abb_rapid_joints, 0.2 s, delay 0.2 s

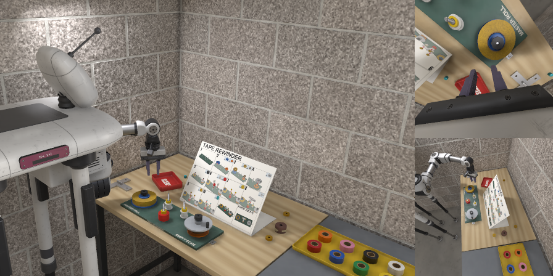R joints -79 96 84 112 82 92 91, 663 174 145, 0 -1 -100, -83 56 -1, 32. Torso joints 642. Base. Camera -455 -1160 996, 69 62 -36, 68 -73 3
MoveAbsJ [-79.0,96.4,84.4,111.8,81.6,92.4,90.9], vmax, fine, tool0;
g_MoveTo 32.4;
Set_torso [642.2];
Set_base [0.0,0.0,0.0];

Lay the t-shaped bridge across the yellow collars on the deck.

MoveAbsJ [-86.4,95.1,87.3,104.5,84.4,91.2,90.3], vmax, fine, tool0;
Set_base [0.1,0.0,0.0];
